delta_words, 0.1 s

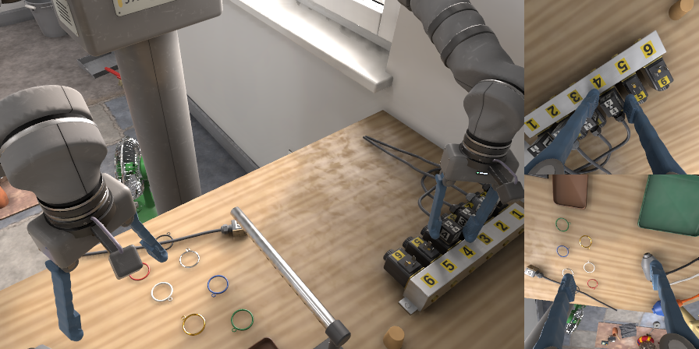R -190 489 290, 0 100 0, -60 0 -80, 124. L 332 588 461, -2 99 -14, -99 0 13, 43. Camera 665, 0 70 71, 100 0 0

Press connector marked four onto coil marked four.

R right 0 L up 2 tipaway 0 open 10
